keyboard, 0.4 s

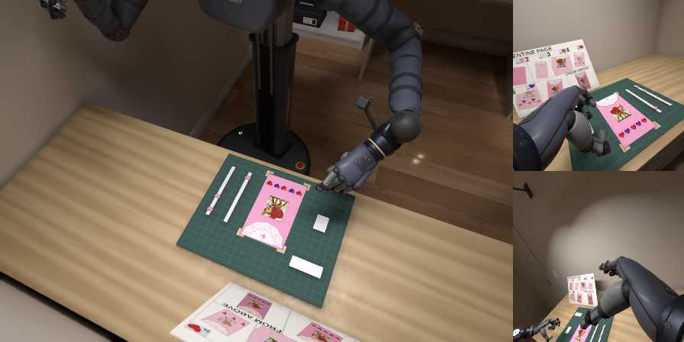R -352 325 634, 81 35 -47, -39 -28 -88, 96, tips 15 -12 123, 21 106 124, 4 106 125, -13 107 122, -28 104 102. L 139 688 413, -54 84 9, 54 26 80, 32, tips 16 -14 108, 16 -79 109, 6 -43 74, -10 -40 66, -21 -39 60. Camera 813, -3 84 54, 100 4 0

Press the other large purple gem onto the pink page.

esc
